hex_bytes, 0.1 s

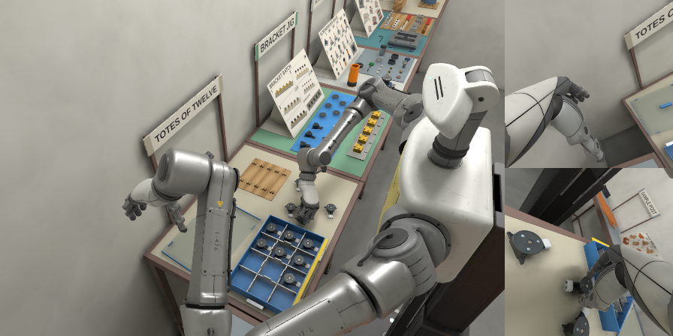R 164 1101 849, -32 94 -13, 26 -5 -96, 20, tips 14 25 134, 16 75 136, 7 47 73, -11 44 65. L -228 643 502, 0 100 0, 91 0 -41, 104, tips 9 10 133, 25 -112 135, 6 -113 135, -11 -113 131. Base. Camera 1133, -2 70 71, 100 3 0

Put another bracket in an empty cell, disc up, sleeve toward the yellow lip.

79981B7408137FF838F3B800800800800800800800800800800800800800800800800800800000800800800800800800800800800800800800800800800
